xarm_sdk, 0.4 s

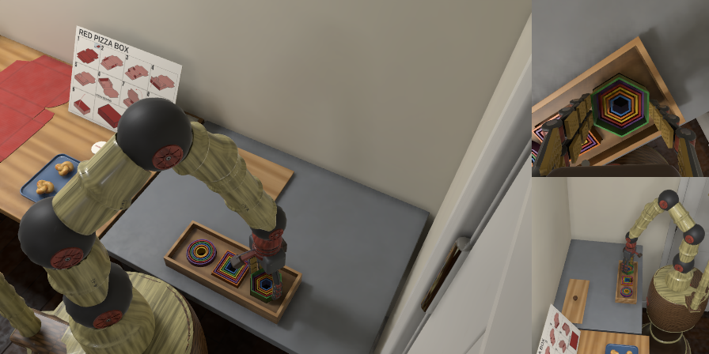R 312 -246 57, 0 1 -100, -63 -78 -1, 79. Base. Camera -272 -452 1253, 59 21 -78, 34 -94 0
arm.set_servo_cartesian([312.2, -246.0, 57.3, -179.7, 0.1, -38.9])
arm.set_gripper_position(510)
base.move(0.0, 0.0, 0.0)

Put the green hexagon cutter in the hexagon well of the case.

arm.set_servo_cartesian([311.8, -246.1, 48.0, -179.7, 0.1, -38.9])
arm.set_gripper_position(478)
base.move(0.0, -0.1, 0.0)
